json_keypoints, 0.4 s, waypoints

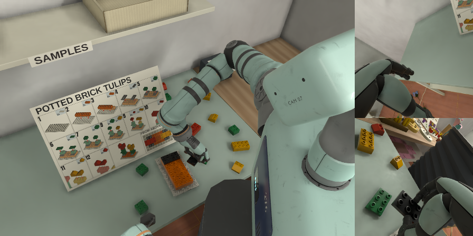R 213 -288 814, -2 -1 -100, -90 44 1, 17, tips 14 18 92, 14 57 92, 5 37 53. L 386 123 986, 0 0 -100, -100 0 0, 81, tips 13 10 103, 18 -89 104, 3 -90 105. Base. Camera 226 253 1630, 7 -66 -75, -99 -16 4
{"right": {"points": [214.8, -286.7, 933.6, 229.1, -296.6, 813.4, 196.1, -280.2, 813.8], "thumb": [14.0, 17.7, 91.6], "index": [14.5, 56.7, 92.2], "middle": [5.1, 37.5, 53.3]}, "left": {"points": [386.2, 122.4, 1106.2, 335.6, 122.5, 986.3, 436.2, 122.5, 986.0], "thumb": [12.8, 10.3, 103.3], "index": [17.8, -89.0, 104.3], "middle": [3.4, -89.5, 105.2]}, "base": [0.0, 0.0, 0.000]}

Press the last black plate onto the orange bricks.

{"right": {"points": [236.7, -244.8, 929.4, 241.8, -253.3, 809.3, 226.1, -238.2, 809.6], "thumb": [14.5, 31.5, 85.6], "index": [17.6, 40.2, 83.1], "middle": [5.1, 37.1, 53.5]}, "left": {"points": [386.2, 122.2, 1106.2, 335.5, 122.3, 986.4, 436.1, 122.3, 986.0]}}
